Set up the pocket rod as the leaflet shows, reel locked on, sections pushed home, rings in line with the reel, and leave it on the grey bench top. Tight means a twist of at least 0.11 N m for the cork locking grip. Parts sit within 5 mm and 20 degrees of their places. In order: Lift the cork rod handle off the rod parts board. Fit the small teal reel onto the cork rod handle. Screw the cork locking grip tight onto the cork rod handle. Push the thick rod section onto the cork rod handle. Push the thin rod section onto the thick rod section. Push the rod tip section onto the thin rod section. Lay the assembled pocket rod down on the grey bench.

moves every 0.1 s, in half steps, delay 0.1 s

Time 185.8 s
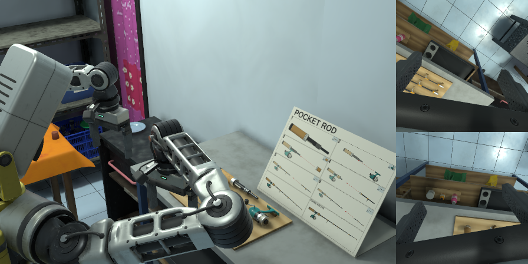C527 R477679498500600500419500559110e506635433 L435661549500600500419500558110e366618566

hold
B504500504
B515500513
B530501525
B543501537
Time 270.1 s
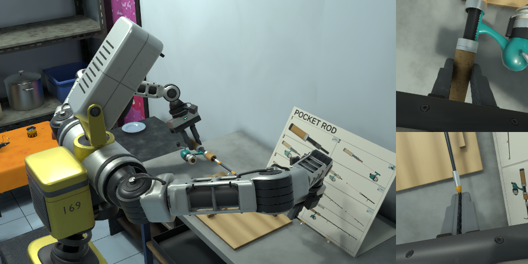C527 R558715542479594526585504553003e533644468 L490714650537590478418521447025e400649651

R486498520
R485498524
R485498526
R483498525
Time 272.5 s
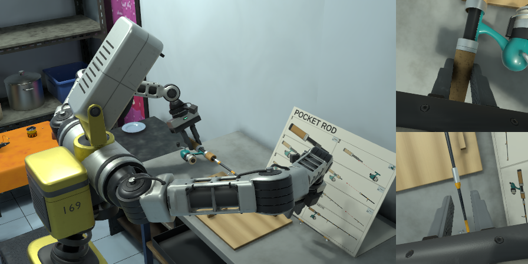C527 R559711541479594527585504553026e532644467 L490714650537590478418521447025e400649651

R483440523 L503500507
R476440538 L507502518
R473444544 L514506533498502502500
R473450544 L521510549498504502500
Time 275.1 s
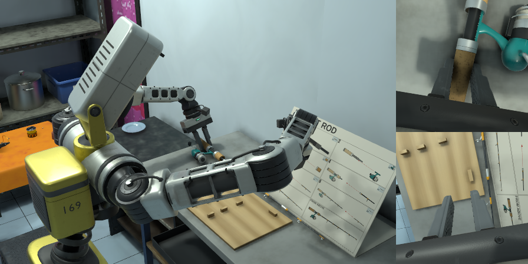C527 R550691554479594527584504553026e531634474 L500728673533591475414518452025e424661647

hold
hold
L500500500500500500512
hold
hold
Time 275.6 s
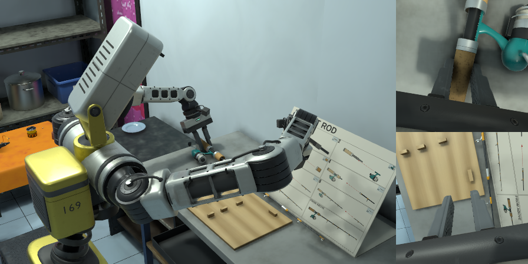C527 R550691554479594527584504553026e531634474 L500728673533591475414518452025e424661647

hold
hold
hold
L498494498
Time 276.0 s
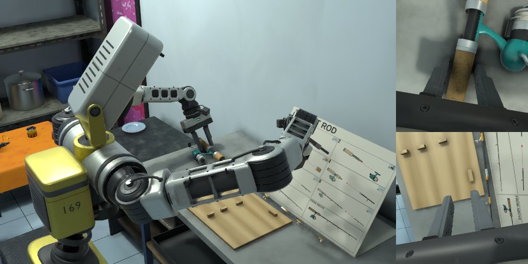C527 R550691554479594527584504553026e531634474 L500728673533591475414518452037e424661647

L496484497
L494464497e485472505
L491442494
L489420494
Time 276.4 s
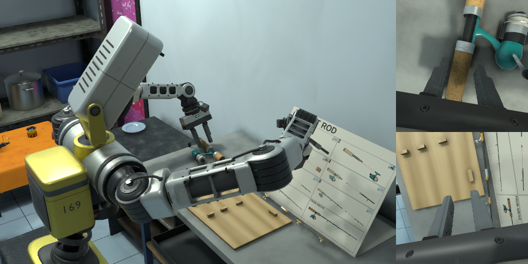C527 R550691554479594527584504553026e531633474 L499722672533591475414518451037e422658648

L485408493
L487412493
L489436494
L495464495
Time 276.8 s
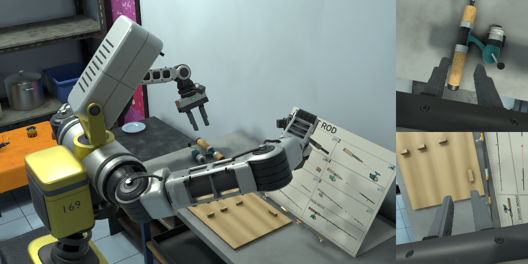C527 R550691554479594527584504553026e531633474 L496704671533591475414518451037e416649649

L498486500
L500498500
hold
hold
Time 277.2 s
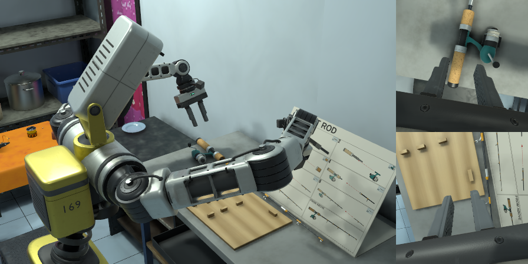C527 R550691554479594527584504553026e531633474 L496701671533591475414518451037e415648649

L500500500
hold
hold
hold
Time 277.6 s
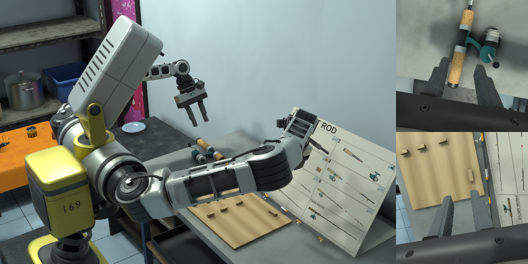C527 R550691554479594527584504553026e531633474 L496701671533591475414518451037e415648649

hold
hold
hold
hold
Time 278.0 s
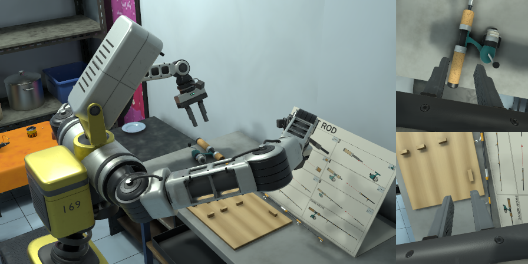C527 R550691554479594527584504553026e531633474 L496701671533591475414518451037e415648649

done
